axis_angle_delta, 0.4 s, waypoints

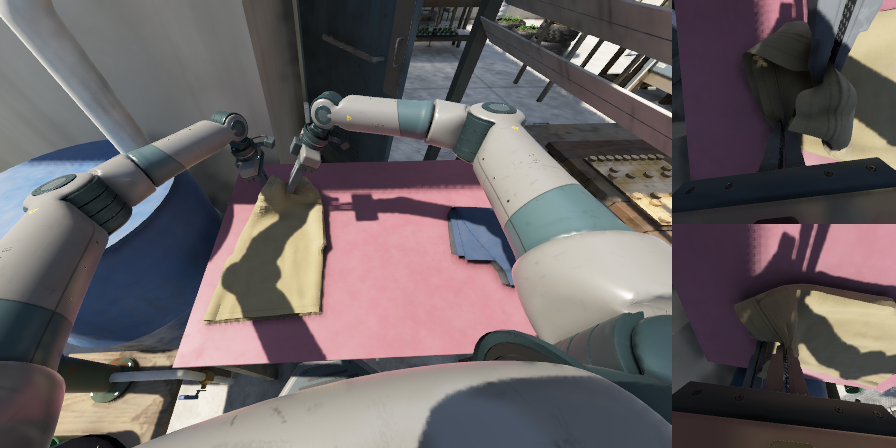R 666 13 96, 5 47 -88, -99 10 0, 5. L 728 83 17, -2 -21 -98, -100 10 0, 5. Base. Head -12 52. Camera 130 -16 576, 60 -13 -79, -21 -98 0

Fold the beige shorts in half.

right position: -0.6 0.1 0.9; rotation: 0.80 0.39 -0.45 0.1; gripper: 0.0
left position: -1.7 0.2 3.6; rotation: 0.60 0.78 -0.17 0.3; gripper: 0.0
base: 0.0 0.0 0.0
